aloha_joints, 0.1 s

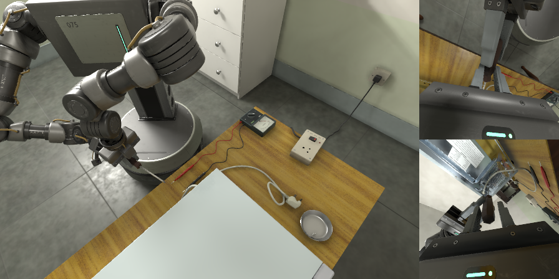R joints 59 22 -123 115 52 -21 -15, 437 76 169, 50 87 -1, -48 27 -83, 38. L joints 108 12 -116 110 -64 13 -115, 455 100 178, -6 1 -100, -85 52 6, 21. Torso joints 430. Camera 821 407 801, -58 -6 -81, -3 100 -6
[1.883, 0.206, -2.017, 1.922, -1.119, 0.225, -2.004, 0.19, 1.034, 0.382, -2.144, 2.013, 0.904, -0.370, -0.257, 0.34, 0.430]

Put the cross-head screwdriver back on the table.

[1.884, 0.206, -2.016, 1.922, -1.120, 0.226, -2.004, 0.00, 1.021, 0.429, -2.155, 2.064, 0.917, -0.349, -0.297, 0.34, 0.430]
